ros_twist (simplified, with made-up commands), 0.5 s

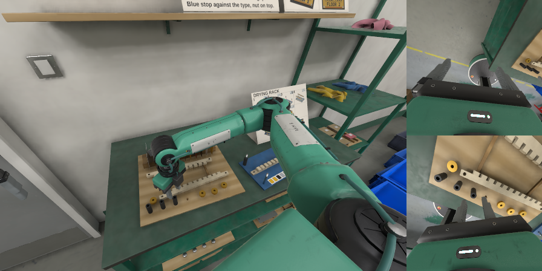R 467 -125 100, 0 -1 -100, 44 -90 1, 36. L 553 290 263, 0 0 -100, 0 -100 0, 110. Base. Head -32 38. Camera 129 -43 624, 67 -41 -62, -53 -85 0

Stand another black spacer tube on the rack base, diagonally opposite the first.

right_twist: {linear: {x: 0.000, y: 0.006, z: -0.019}, angular: {x: 0.00, y: 0.00, z: 0.00}}
right_gripper: {position: 0.036}
left_twist: {linear: {x: 0.000, y: -0.001, z: 0.000}, angular: {x: 0.00, y: 0.00, z: 0.00}}
left_gripper: {position: 0.110}
cmd_vel: {linear: {x: 0.000, y: 0.000}, angular: {z: 0.000}}
head: {pan: 0.00, tilt: 0.00}
